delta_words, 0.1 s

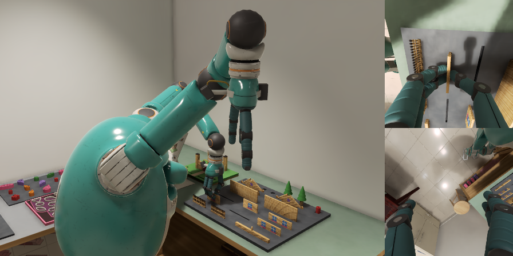R 100 264 748, 0 100 0, -1 0 100, 126, tips 0 -75 146, 12 74 147, -12 74 147. L 91 743 1519, -3 100 -3, 77 5 64, 1, tips 0 9 145, 12 -9 146, -12 -9 146. Base. Camera 789, 0 28 96, 100 0 0

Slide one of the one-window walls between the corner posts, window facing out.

R right 0 L up 1 close 1t500488494i500509497m500510497 B500500500
